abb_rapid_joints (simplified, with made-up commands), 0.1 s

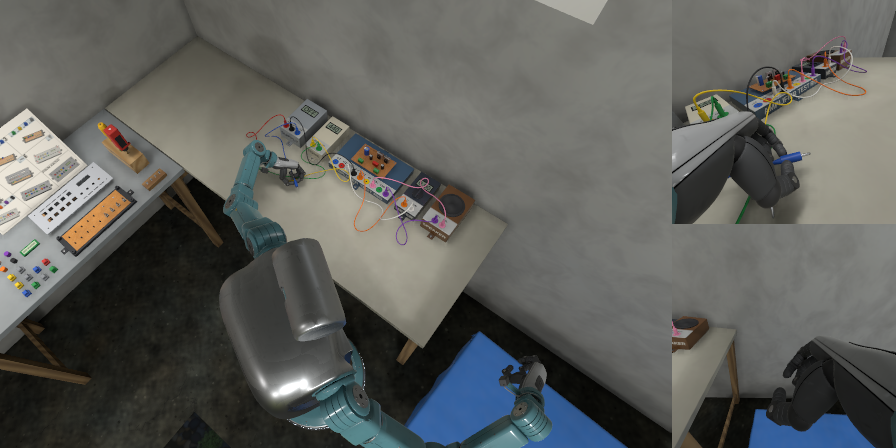R joints 38 48 0 96 72 -85 21, 521 -349 261, -1 50 -86, 100 2 0, 9, tips 17 30 107, 18 64 108, 6 43 74. L joints -11 50 44 52 93 -84 -50, 260 615 31, 0 -50 -86, -100 -2 1, 1, tips 18 -34 106, 18 -57 108, 6 -44 67. Torso joints 374. Base. Camera 36 -300 1527, 17 41 -90, 89 -45 -3
T_ROB_R: MoveAbsJ [37.8,47.6,-0.3,95.8,71.7,-84.7,20.8], v10, fine, tool0;
T_ROB_R: g_MoveTo 9.1;
T_ROB_R: Set_thumb [17.4,29.6,106.6];
T_ROB_R: Set_index [17.8,64.4,107.6];
T_ROB_R: Set_middle [5.9,43.1,74.3];
T_ROB_L: MoveAbsJ [-11.5,50.3,44.0,51.9,93.4,-84.2,-50.4], v10, fine, tool0;
T_ROB_L: g_MoveTo 1.5;
T_ROB_L: Set_thumb [18.1,-34.0,106.2];
T_ROB_L: Set_index [18.4,-57.3,107.7];
T_ROB_L: Set_middle [6.4,-43.5,67.2];
Set_torso [374.3];
Set_base [0.0,0.0,0.0];

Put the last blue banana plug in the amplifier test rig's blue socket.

T_ROB_R: MoveAbsJ [37.7,47.7,-0.3,95.8,71.8,-84.7,20.8], v10, fine, tool0;
T_ROB_R: Set_thumb [17.3,29.8,106.6];
T_ROB_R: Set_index [17.7,64.0,107.5];
T_ROB_R: Set_middle [5.8,43.2,74.4];
T_ROB_L: MoveAbsJ [-13.9,49.9,46.0,56.8,93.2,-83.5,-48.7], v200, fine, tool0;
T_ROB_L: g_MoveTo 0.0;
T_ROB_L: Set_thumb [18.1,-40.0,104.2];
T_ROB_L: Set_index [19.4,-52.3,105.7];
T_ROB_L: Set_middle [6.4,-43.5,67.7];
